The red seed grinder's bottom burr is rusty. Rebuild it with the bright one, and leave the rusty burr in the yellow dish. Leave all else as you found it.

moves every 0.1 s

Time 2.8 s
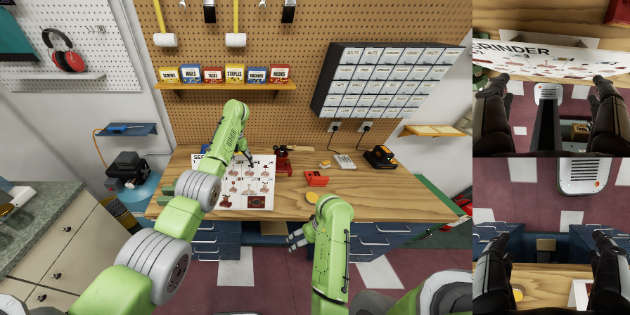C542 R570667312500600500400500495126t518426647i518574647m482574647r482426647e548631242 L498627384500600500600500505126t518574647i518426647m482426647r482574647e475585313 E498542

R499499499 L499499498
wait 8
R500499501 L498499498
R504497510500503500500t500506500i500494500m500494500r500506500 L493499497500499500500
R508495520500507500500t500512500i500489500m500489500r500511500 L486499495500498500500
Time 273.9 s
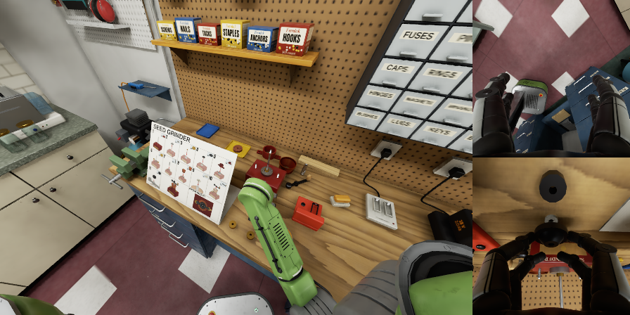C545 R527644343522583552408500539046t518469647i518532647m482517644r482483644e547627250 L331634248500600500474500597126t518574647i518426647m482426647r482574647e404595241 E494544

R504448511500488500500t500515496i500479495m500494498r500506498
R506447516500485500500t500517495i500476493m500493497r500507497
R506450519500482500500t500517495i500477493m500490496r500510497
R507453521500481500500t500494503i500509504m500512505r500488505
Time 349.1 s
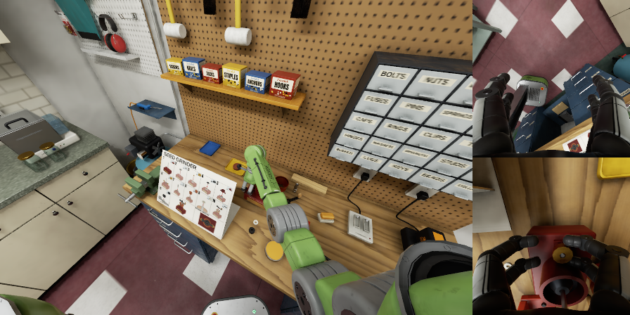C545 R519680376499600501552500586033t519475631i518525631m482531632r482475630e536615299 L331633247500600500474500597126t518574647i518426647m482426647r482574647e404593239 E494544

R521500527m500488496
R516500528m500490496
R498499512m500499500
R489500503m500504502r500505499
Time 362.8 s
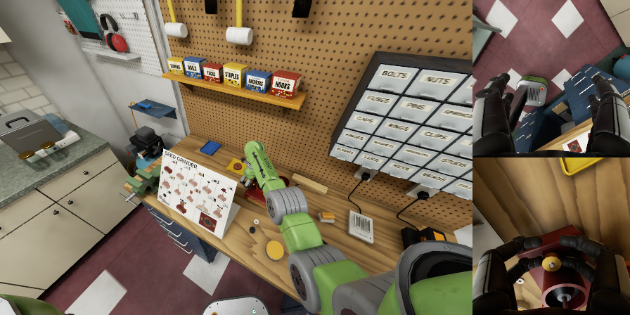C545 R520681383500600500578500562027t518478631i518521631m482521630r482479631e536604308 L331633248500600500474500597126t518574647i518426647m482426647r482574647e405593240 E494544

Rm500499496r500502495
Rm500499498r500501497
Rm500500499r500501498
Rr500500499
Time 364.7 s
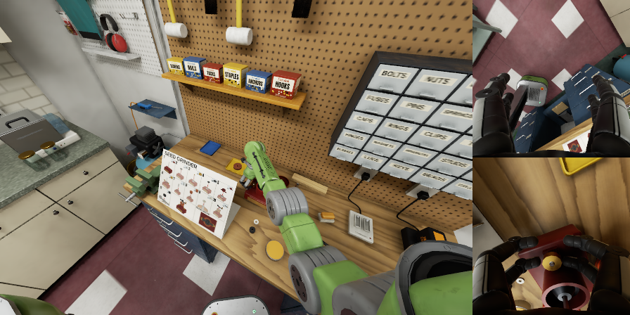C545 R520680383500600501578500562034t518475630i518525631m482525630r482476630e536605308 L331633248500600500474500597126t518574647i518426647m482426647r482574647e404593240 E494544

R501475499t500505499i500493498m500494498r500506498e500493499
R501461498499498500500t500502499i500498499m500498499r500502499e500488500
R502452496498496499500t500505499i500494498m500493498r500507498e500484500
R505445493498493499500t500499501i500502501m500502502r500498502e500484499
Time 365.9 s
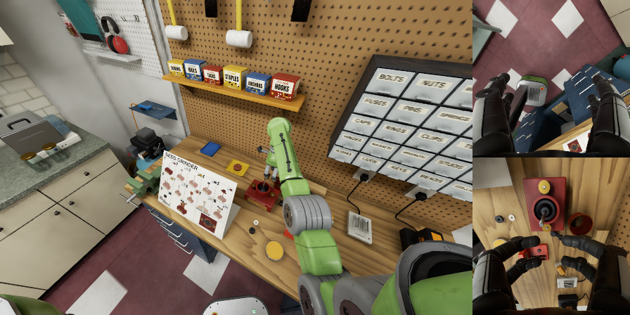C545 R544646371508600495553500585029t518477631i518523630m482523631r482477630e545598298 L331636248500600500474500597126t518574647i518426647m482426647r482574647e404595240 E494544

R555522503497485496500
R553526508498486496500
R551528511499487496500
R549530513500487496500
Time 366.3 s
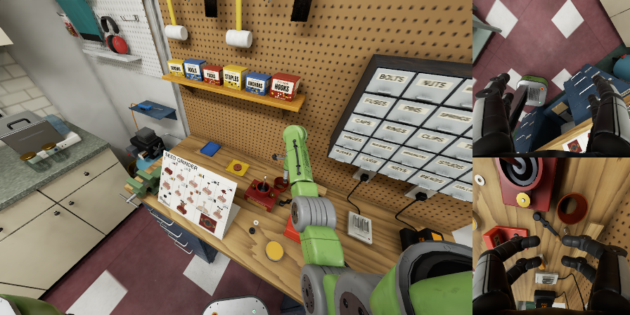C545 R566656374514599494535501594029t518477631i518523630m482523631r482477630e552605302 L331636248500600500474500597126t518574647i518426647m482426647r482574647e404595240 E494544

R547533514500488496500
R542536514500490496500
R536538513501492497500
R524533509501494498500e509512507
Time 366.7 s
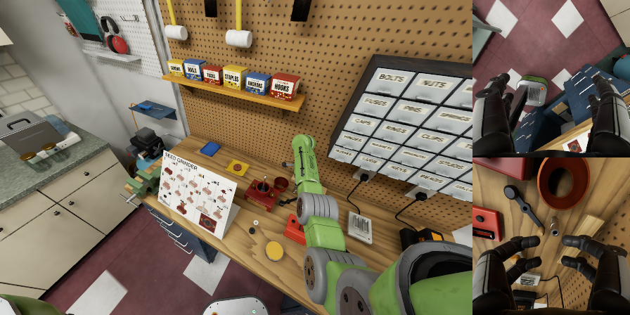C545 R583671380519598494521502598029t518477631i518523630m482523631r482477630e559610307 L331635248500600500474500597126t518574647i518426647m482426647r482574647e404595240 E494544

R514524503
R505514500
R502505500
hold
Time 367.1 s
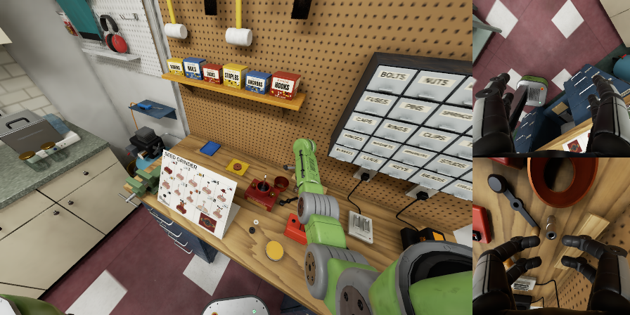C545 R587677381520598495518501598029t518477631i518523630m482523631r482477630e560611308 L331634247500600500474500597126t518574647i518426647m482426647r482574647e404594240 E494544

hold
hold
hold
hold
hold
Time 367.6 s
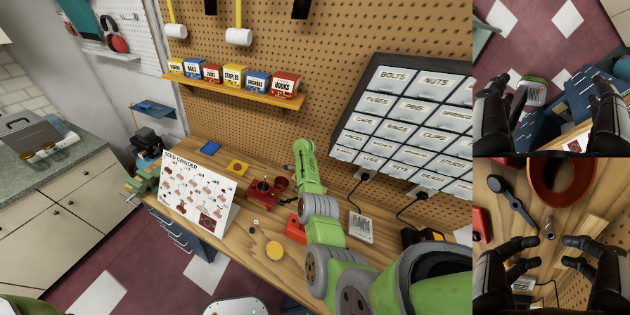C545 R587677381520598496518501598029t518477631i518523630m482523631r482477630e560611308 L331634248500600500474500597126t518574647i518426647m482426647r482574647e404594240 E494544

hold
R502505498501499500500
R503511498
R503513498
R503511499
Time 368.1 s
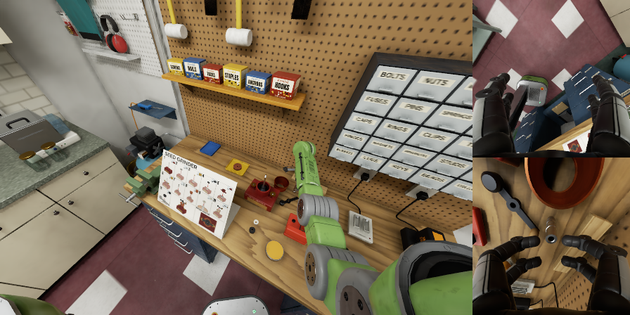C545 R587680381520598496517500599029t518477631i518523630m482523631r482477630e560613308 L331634248500600500474500597126t518574647i518426647m482426647r482574647e404594240 E494544

R503510499
R503510498
hold
hold
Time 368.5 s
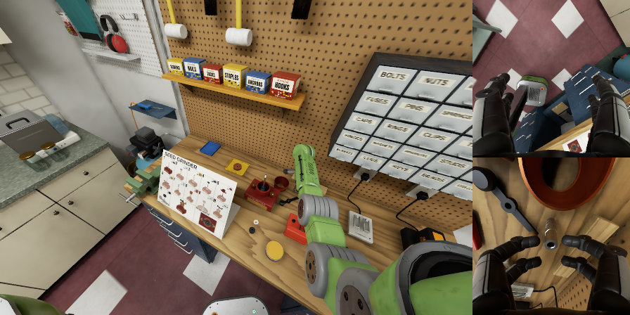C545 R588684381520598496517500598029t518477631i518523630m482523631r482477630e561613308 L331634248500600500474500597126t518574647i518426647m482426647r482574647e404594240 E494544

R501499499
Rt500504500i500497500m500497500r500503500
Rt500506500i500495500m500494500r500505500
hold
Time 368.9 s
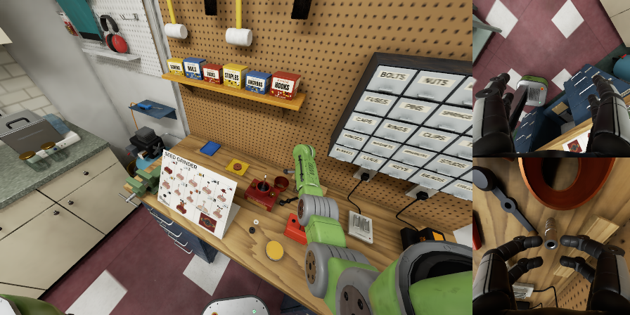C545 R588684381520598497517500599022t518482631i518519630m482519631r482480630e561613308 L331634248500600500474500597126t518574647i518426647m482426647r482574647e404594240 E494544

Rt500503500i500495500m500494500r500505500
Rt500502500i500495500m500494499r500505500
Rt500502500i500495500m500494500r500505500
Rt500503500i500495500m500495500r500505500
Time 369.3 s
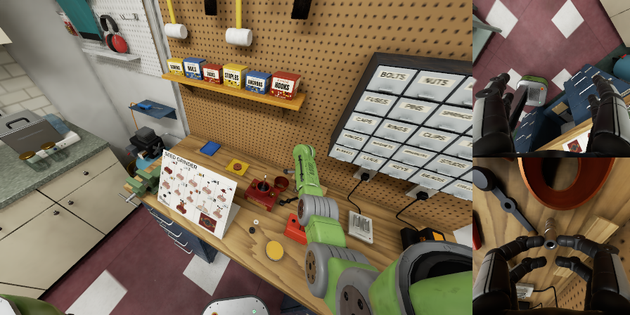C545 R588684381520598497517500599015t518484631i518515631m482513631r482486630e561613308 L331634248500600500474500597126t518574647i518426647m482426647r482574647e404594240 E494544

Rt500499500i500501500m500495500r500505500
Rm500495499r500505500
Rm500495499r500505500
Rm500495500r500505500
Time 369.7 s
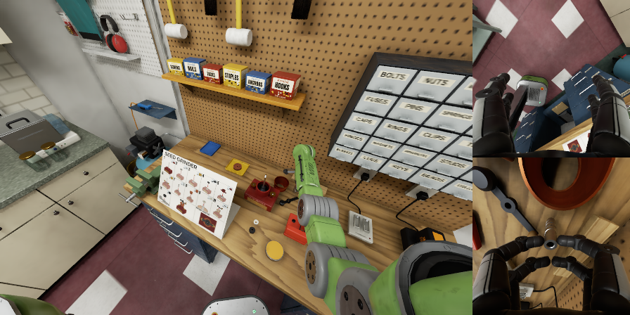C545 R588684381520598497517500599017t518483631i518516631m482507630r482491631e561613308 L331634248500600500474500597126t518574647i518426647m482426647r482574647e404594240 E494544

Rr500505500
Rt500504499i500496499m500498499r500502499
Rt500508497i500491496m500493495r500507495
Rt500503500i500499500m500498500r500503500
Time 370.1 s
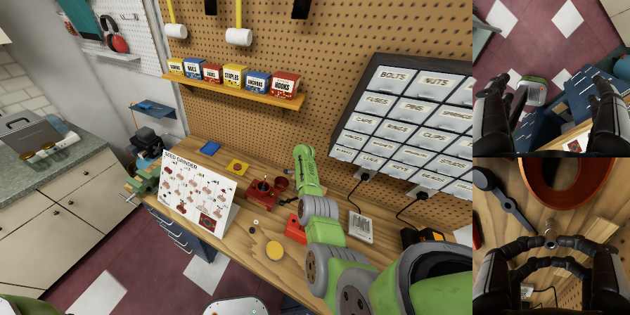C545 R588684381520598497517500599013t518486631i518515630m482505630r482493630e561613308 L331634248500600500474500597126t518574647i518426647m482426647r482574647e404594240 E494544

Rt500503499i500496498m500495498r500505498
Rt500506497i500491496m500491495r500510495
Rt500508495i500487493m500487491r500513491
Rt500508495
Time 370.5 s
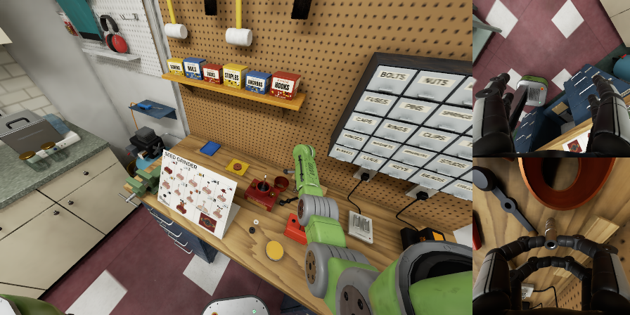C545 R588684381520598497517500599012t518486630i518514630m482505630r482494630e561613308 L331634248500600500474500597126t518574647i518426647m482426647r482574647e404594240 E494544

Rt500509495i500487493m500487492r500513492
hold
hold
R500488499
R499476498500499500500
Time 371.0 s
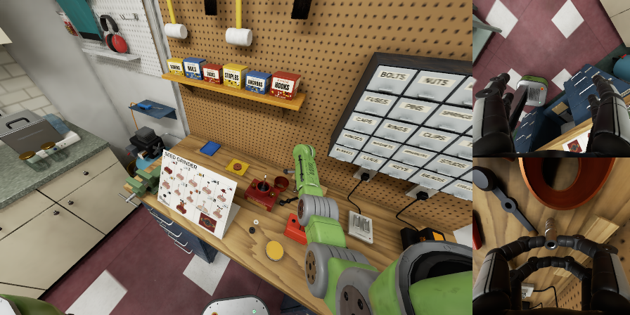C545 R588683381521598497517500598012t518487630i518514630m482505630r482494630e561613308 L331634248500600500474500597126t518574647i518426647m482426647r482574647e404594240 E494544

R494462498500497500500
R487454496500495500500
R480450496500494500500
R473453494499493500500
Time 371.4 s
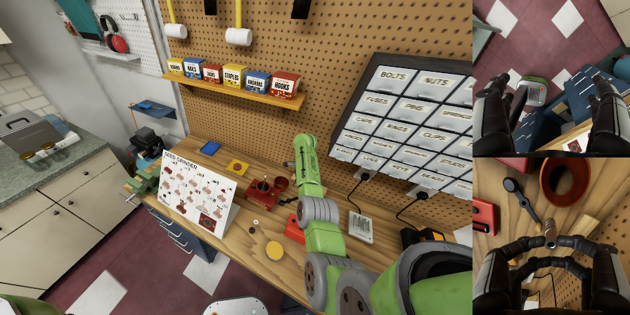C545 R583665380521598499511499599012t518487630i518514630m482505630r482494630e558610305 L331634248500600500474500597126t518574647i518426647m482426647r482574647e404594240 E494544

R469455494499492500500e486487496
R466457494499491501500e485489498
R464459494499491501500
R463461493499491500500
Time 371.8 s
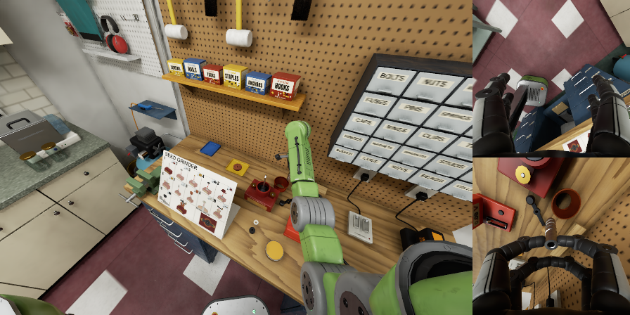C545 R569648378521598501499499600012t518487630i518514630m482505630r482494630e552606302 L331635248500600500474500597126t518574647i518426647m482426647r482574647e404595240 E494544

R461462492499491500500
R459464492499491501500
R457468492499492501500
R458472492499493501500
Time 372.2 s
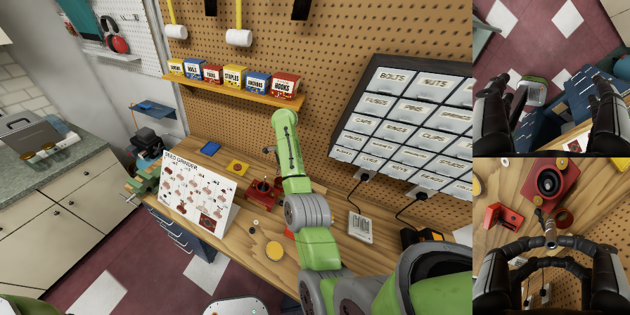C545 R552634375521598504486499599012t518487630i518514630m482505630r482494630e545598300 L331635248500600500474500597126t518574647i518426647m482426647r482574647e404595240 E494544

R464482493
R473493495499497500500
R485504496
R494508498500499501500
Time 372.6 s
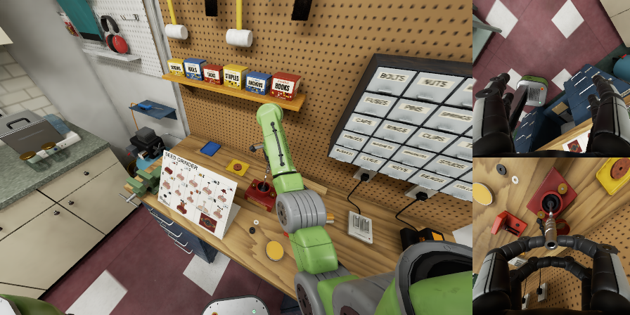C545 R540630373521598504481500598012t518487630i518514630m482505630r482494630e540594298 L331635248500600500474500597126t518574647i518426647m482426647r482574647e405595240 E494544

R499508498
R500504499
hold
hold
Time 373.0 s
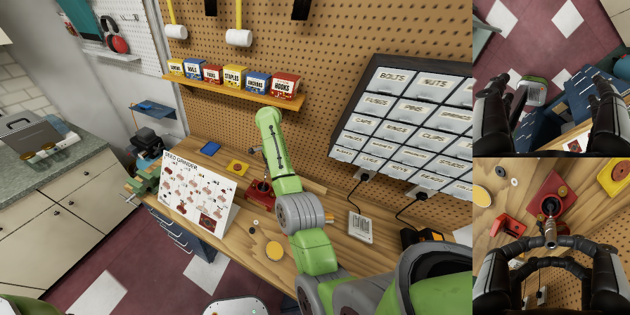C545 R539632373520598505481499598012t518487630i518514630m482505630r482494630e539596298 L331635248500600500474500597126t518574647i518426647m482426647r482574647e404595240 E494544

hold
hold
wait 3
R503503499
R503507499
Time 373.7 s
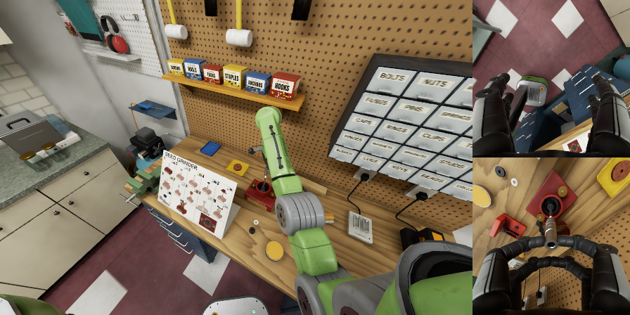C545 R539633373520598505481499598012t518487630i518514630m482505630r482494630e540596298 L331635248500600500474500597126t518574647i518426647m482426647r482574647e404595240 E494544

R502510499
R501511499501500500500
R502517499
R501523498
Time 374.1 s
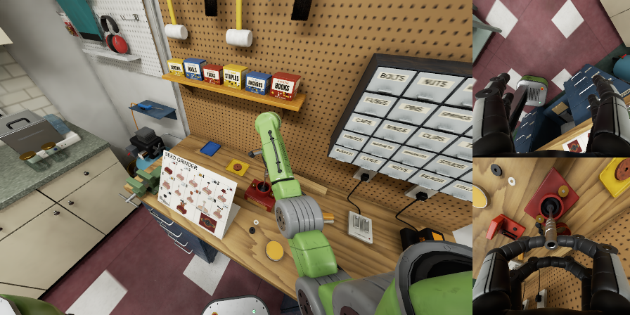C545 R540638373520598505481499598012t518487630i518514630m482505630r482494630e540600297 L331635248500600500474500597126t518574647i518426647m482426647r482574647e404594240 E494544

R502526498
R501526499
R501526499
R501526498
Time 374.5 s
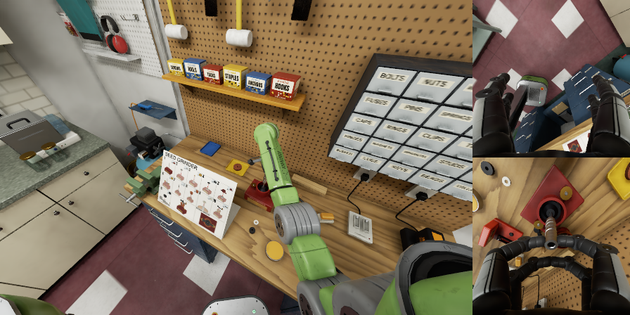C545 R540649373520598505481499598012t518487630i518514630m482505630r482494630e540607296 L331635248500600500474500597126t518574647i518426647m482426647r482574647e404594240 E494544

R501524499
R501521499
R501515499
R502510498
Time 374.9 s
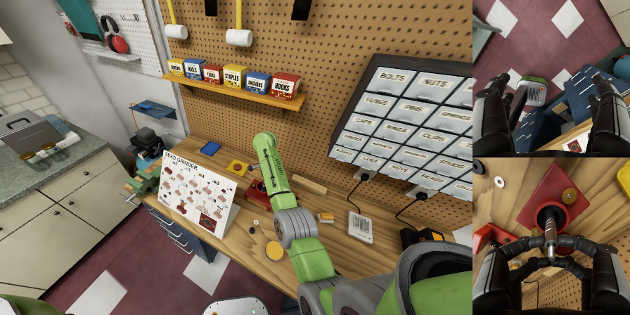C545 R540658373521598505481499598012t518487630i518514630m482505630r482494630e540611295 L331635248500600500474500597126t518574647i518426647m482426647r482574647e404595240 E494544

R501505499
hold
hold
hold
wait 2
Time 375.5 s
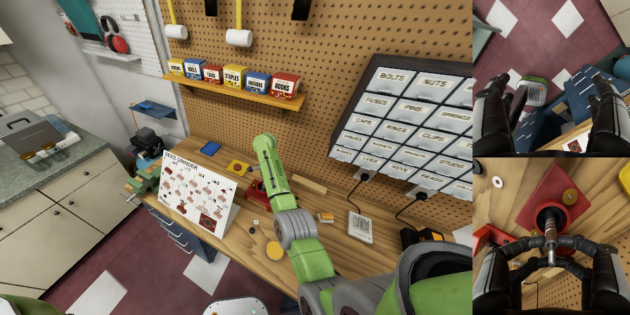C545 R540660373520598505481499598012t518487630i518514630m482505630r482494630e540612295 L331635248500600500474500597126t518574647i518426647m482426647r482574647e404595240 E494544

R502500499
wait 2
R501501499t500504498i500493497m500493496r500507496
Rt500499500i500499500m500499500r500501500
Ri500501500m500501500r500499500
Rt500499500i500502500m500501500r500499500
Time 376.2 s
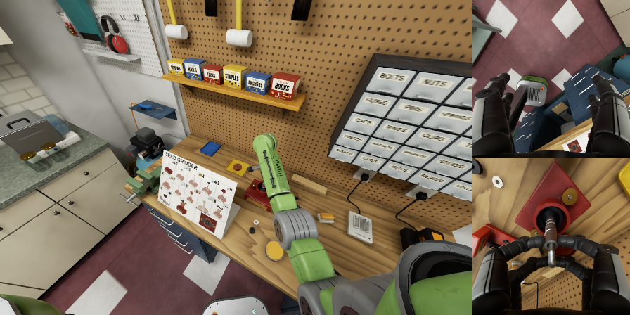C545 R540660373520598505481499598015t518485631i518516631m482506631r482493631e540612295 L331635248500600500474500597126t518574647i518426647m482426647r482574647e404595240 E494544

Rt500498500i500502500m500502499r500498499
Rt500497500i500502500m500502499r500498499
Rt500492500i500508500m500512500r500488500
Rt500491501i500509500m500515501r500486500
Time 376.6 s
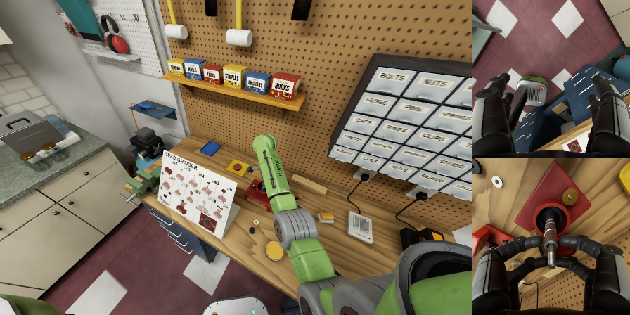C545 R540660373520598505481499598022t518481631i518519631m482510630r482489631e540612295 L331635248500600500474500597126t518574647i518426647m482426647r482574647e404595240 E494544

Rt500496500i500506500m500513500
Ri500501500m500507500
hold
hold
Ri500499500
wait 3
